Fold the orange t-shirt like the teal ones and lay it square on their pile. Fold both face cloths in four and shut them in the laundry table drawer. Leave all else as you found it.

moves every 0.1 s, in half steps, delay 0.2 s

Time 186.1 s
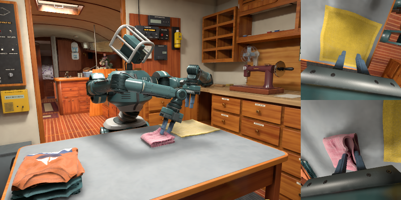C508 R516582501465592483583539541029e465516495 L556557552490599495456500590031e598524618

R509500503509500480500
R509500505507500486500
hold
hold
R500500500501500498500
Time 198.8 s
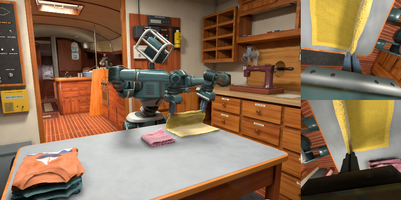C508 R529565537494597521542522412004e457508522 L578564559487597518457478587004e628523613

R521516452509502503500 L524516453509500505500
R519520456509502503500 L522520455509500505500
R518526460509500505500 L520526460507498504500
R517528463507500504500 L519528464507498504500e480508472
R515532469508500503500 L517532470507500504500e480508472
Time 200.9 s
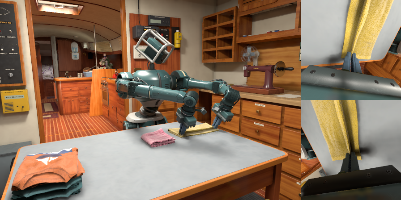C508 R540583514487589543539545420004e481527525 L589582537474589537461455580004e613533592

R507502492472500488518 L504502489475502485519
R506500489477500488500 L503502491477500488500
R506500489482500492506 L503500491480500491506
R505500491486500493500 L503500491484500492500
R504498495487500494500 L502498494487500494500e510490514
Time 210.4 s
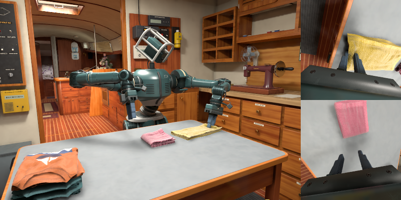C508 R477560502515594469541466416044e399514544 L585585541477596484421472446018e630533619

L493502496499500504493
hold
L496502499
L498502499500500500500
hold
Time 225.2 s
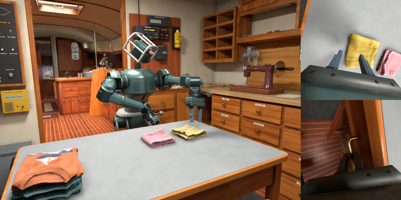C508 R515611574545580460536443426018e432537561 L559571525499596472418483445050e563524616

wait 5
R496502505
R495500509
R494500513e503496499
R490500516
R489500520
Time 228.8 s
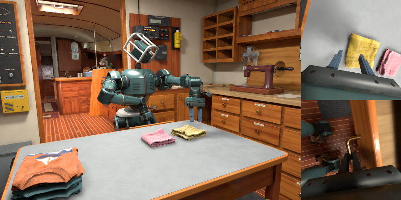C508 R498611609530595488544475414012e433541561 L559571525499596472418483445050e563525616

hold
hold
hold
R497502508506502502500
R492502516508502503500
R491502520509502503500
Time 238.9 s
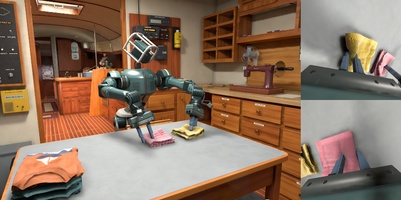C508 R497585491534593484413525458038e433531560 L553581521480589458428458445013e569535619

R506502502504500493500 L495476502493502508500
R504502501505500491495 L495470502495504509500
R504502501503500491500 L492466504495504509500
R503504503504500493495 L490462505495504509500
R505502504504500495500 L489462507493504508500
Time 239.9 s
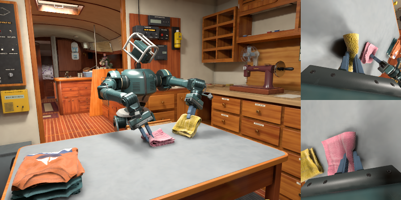C508 R499584493545588490417538460016e432534560 L549566524466581452432443453012e578532625

R502502501500500500493 L481476523498506506500
R500502500500500500494 L480476527496506505500e524494521
L477476530496506505500
L476478534496506505500
L474480538497506508500
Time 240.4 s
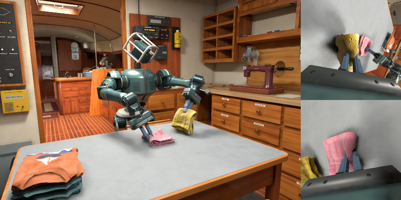C508 R500584493547588490417539460012e432534560 L545558529460577451433438458012e583532629

L473482541497506508500
L471482543498506506500
L471484543498506506500
L482490528
hold
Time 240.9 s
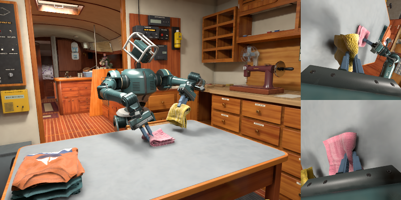C508 R500584493547588490417540460012e432533560 L538553539454574451434434463012e589532636

hold
hold
hold
hold
L501500498
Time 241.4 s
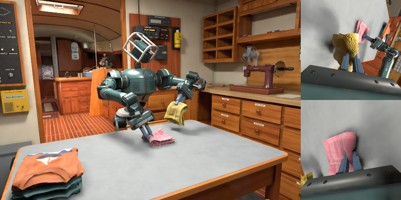C508 R500584493547588490417539460012e432533560 L536552543452573451435433464012e591533638

hold
hold
hold
hold
hold
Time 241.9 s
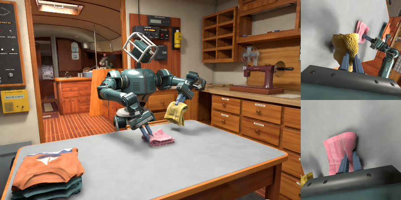C508 R500584493547588490417539460012e432533560 L536552543452573451435433464012e591533638

hold
hold
hold
hold
hold
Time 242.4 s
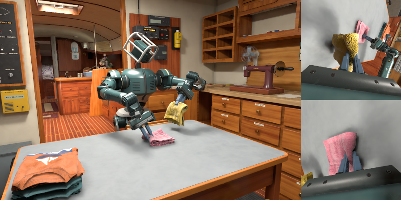C508 R500584493547588490417539460012e432533560 L536552543452573451435433464012e591533638

hold
hold
hold
hold
hold
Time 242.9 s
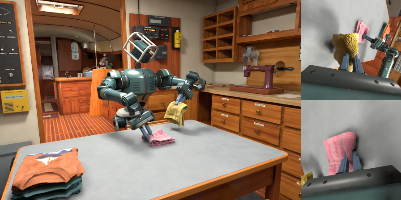C508 R500584493547588490417539460012e432533560 L536552543452573451435433464012e591533638

L478500514
L459500528497502501500e509494510
L450498536e509492510
L450496536499502502500
L450496534501502503500
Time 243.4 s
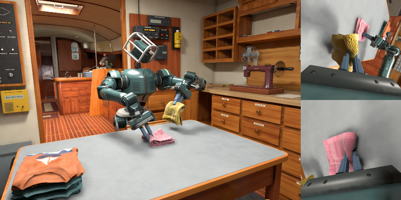C508 R500584493547588490417539460012e432534560 L532552545452573451435433465012e592532639

L450500534
L450500534
L448498535499502502500
L448498533
L451500532501502503500
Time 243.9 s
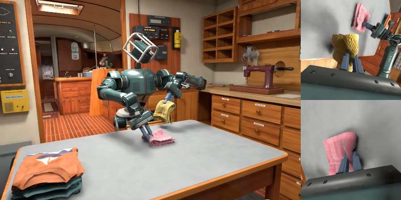C508 R500584493547588490417539460012e432534560 L520552555451572451435433465012e592531639

L450500534501502503500
L450500536
L448500535499502502500e489494488
L445502536e491490489
L442506539499502502500
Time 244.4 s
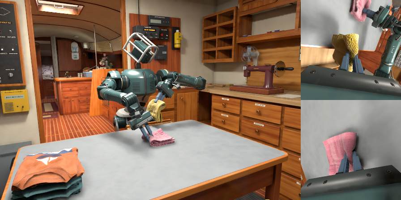C508 R500584493547588490417539460012e432534560 L507552564450572452435432466012e591531638

L439508542
L440512539
L448514535499500502500
L460516524
L470518515
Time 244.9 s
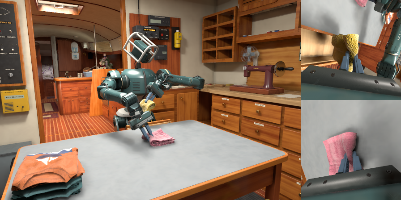C508 R500584493547588490417539460012e432533560 L492554574449571452436431466012e587530633

L477522505499502502500
L485526501
L491534497
L492540497e494520498
L492548497e492520497
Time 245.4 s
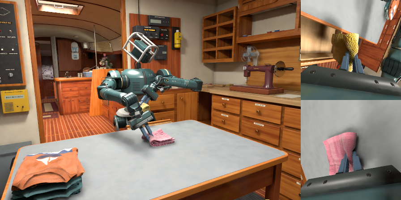C508 R500584493547588490417539460012e432533560 L484559577448571451436431467012e583534630

L492552497
L494558500
L496564501
L497570501
L498568499e495536509
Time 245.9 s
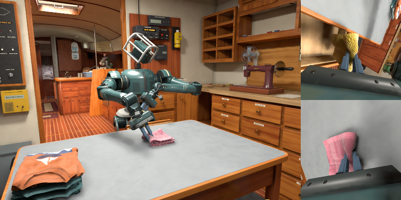C508 R500584493547588490417540460012e432534560 L482572577448570451436430467012e582541630

L500542500
L500516500500500500500
hold
hold
L500498500
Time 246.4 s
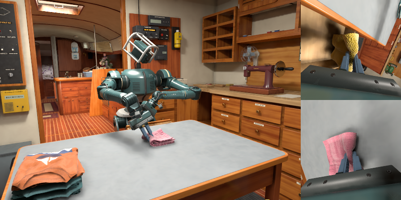C508 R500584493547588490417539460012e432534560 L482584577448570451436430467012e581548631

hold
L500498500
L500498500
L500498500
hold
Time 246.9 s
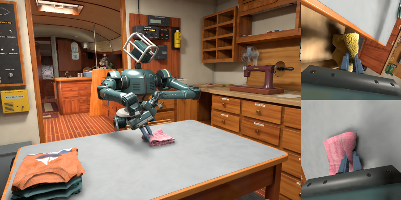C508 R500584493547588490417539460012e432534560 L482584577449571451436431467012e581548631

hold
hold
hold
L504510501
L507520504
L511524506
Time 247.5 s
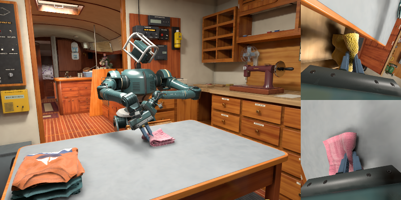C508 R500584493547588490417539460012e432534560 L482584577449571451436431467012e581548631

L513518506
L516514508
L521510512
L527508514
L533508515
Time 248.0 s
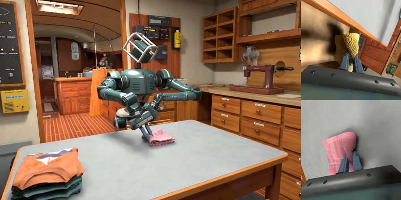C508 R500584493547588490417540460012e432534560 L485589578449571451436430467012e583550634

L533508515
L533508515
L531510515
L529512514500500500500e521492524
L527514514501500498500
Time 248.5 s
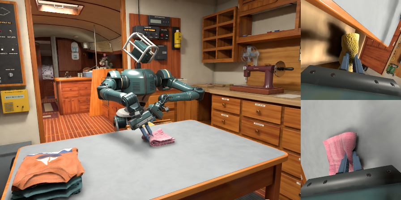C508 R500584493547588490417540460012e432534560 L493591582449571451436431467012e590550642

L528516512
L526518511
L524518510501500498500
L520516511
L520518511503500497500
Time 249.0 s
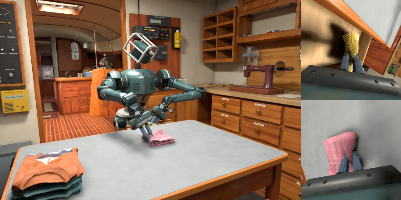C508 R500584493547588490417539460012e432534560 L501595585449571452436431466012e595550648

L518518508503500497500
L517518506502500494500
L513520506
L511520506501500496500
L507512504
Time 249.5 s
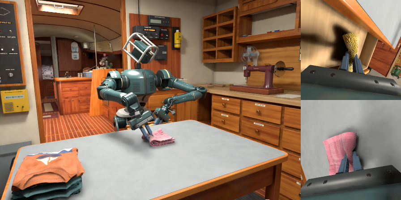C508 R500584493547588490417540460012e432534560 L505600588452574453433434465012e597550652

hold
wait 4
L499502497
hold
L500502500
hold
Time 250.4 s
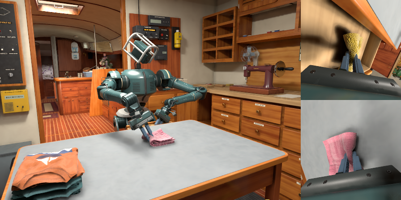C508 R500584493547588490417539460012e432534560 L506602588453575453433435464012e597551653

hold
L500510500504500495500
L501520498506502489500
L499522497506502487500
L494520498506500487500
L495518496506500487500
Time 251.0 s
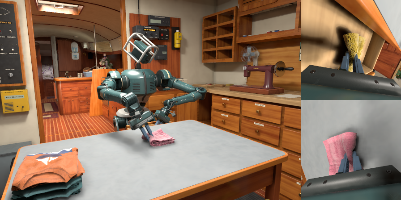C508 R500584493547588490417539460012e432534560 L506605588456578455430439463012e596551651

L493516496506500487500e483492469
L491512495506500489500
L487510494505500491500
L486508491505500491500
L482506490505500491500
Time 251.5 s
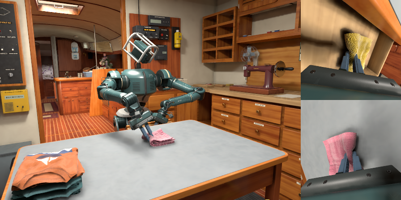C508 R500584493547588490417539460012e432534560 L505609587464584459424448460012e592551644

L479506488505500491500
L475506487504500493500
L472506484504500493500
L474504485504500493500
L482502490
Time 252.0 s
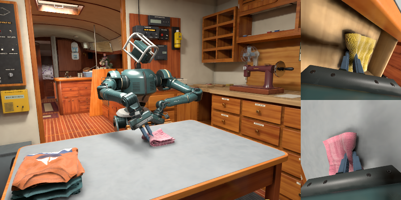C508 R500584493547588490417539460012e432534560 L499610584470588462421455458012e585551637

L493502496501500496500
hold
hold
hold
hold
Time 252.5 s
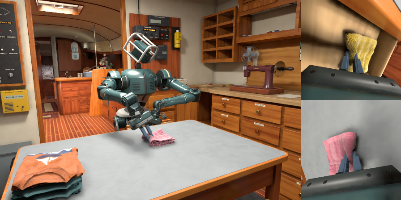C508 R500584493547588490417539460012e432534560 L496610582472589464420458458012e580551632

R500498500501500498500 L503500503504500493510
R500492500504500495500 L507500504509500486517
R499488502504500493500 L509500503511500480500
R501484503503500492500 L509500503511500480510
R499480502502500494500 L509500505508500482500
R501478503504500493500 L509500505507500486509e485482482
R502474505504500493500 L509502505506500489500
